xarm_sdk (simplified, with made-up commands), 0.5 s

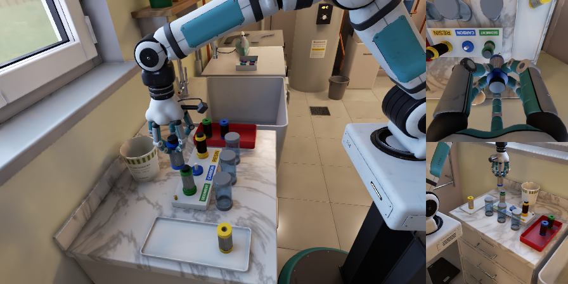R 673 25 254, 0 1 -100, 87 49 0, 32, tips 0 -25 145, 24 -7 146, 15 19 146, -14 19 145, -22 -7 146. Base. Camera 479 557 650, 12 -80 -59, -99 -9 -8
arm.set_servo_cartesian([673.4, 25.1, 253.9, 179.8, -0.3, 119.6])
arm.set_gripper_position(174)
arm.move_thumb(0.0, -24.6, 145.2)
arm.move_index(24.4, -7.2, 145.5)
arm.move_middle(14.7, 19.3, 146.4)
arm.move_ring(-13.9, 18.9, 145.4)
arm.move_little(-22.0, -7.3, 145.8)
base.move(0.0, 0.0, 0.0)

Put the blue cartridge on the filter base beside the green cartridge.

arm.set_servo_cartesian([655.3, -82.5, 224.1, 180.1, 0.2, 120.1])
arm.set_gripper_position(93)
arm.move_thumb(0.0, 5.3, 125.3)
arm.move_index(-15.6, 3.8, 114.5)
arm.move_middle(-13.1, -15.9, 112.3)
arm.move_ring(11.7, -13.5, 114.4)
arm.move_little(18.1, 6.7, 112.8)
base.move(-0.1, 0.0, 0.0)
